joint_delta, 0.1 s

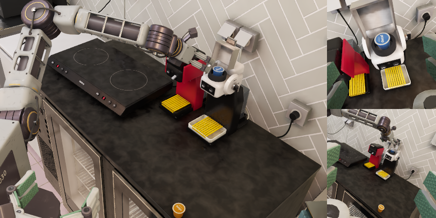R joints 45 53 4 140 -61 58 -1, 328 -96 1450, 19 98 -7, 98 -19 2, 112. L joints 11 122 0 109 -108 68 75, 560 607 1337, 56 60 -57, 74 -67 1, 112. Torso joints 389. Camera 517 -484 1961, -5 78 -62, 99 10 6

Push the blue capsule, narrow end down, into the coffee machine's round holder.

done
